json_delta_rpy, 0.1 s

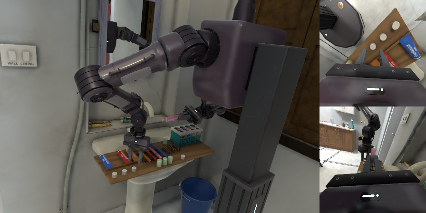R 326 -30 233, 3 100 -3, 96 -2 29, 8. L 295 233 71, 1 1 -100, 78 62 1, 36. Base. Camera -432 693 623, 75 -58 -31, -58 -81 11

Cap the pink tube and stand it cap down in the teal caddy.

{"right": {"position": {"x": -0.2, "y": -0.8, "z": 0.2}, "rotation": {"roll": 0.1, "pitch": -0.8, "yaw": 0.1}, "grip": 0.07}, "left": {"position": {"x": -0.1, "y": -0.4, "z": -0.2}}}
